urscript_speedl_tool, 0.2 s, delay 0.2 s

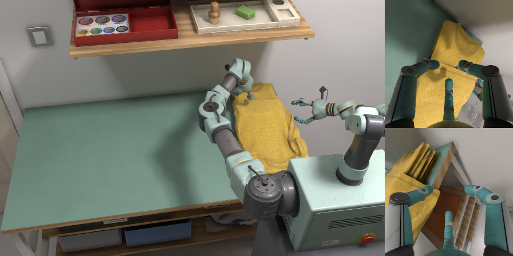R 503 1218 1372, -71 45 54, 57 82 7, 71, tips 0 -43 147, 38 22 147, -38 22 146. L 238 1098 1346, 21 85 49, 34 -53 78, 44, tips 0 30 147, 26 -15 146, -26 -15 146. Base. Camera 1993, 1 70 71, 100 -1 0

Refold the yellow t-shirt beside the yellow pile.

speedl(in_tool([-0.003, -0.014, 0.014, 0.00, 0.00, 0.00]), a=5) # right
rq_move(128) # right
set_thumb([0.000, 0.000, 0.000]) # right
set_index([0.000, 0.000, 0.000]) # right
set_middle([0.000, 0.000, 0.000]) # right
speedl(in_tool([0.000, 0.000, 0.000, 0.00, 0.00, 0.00]), a=5) # left
rq_move(175) # left
set_thumb([0.000, 0.000, 0.000]) # left
set_index([0.000, 0.000, 0.000]) # left
set_middle([0.000, 0.000, 0.000]) # left
set_base([0.000, 0.000, 0.00])
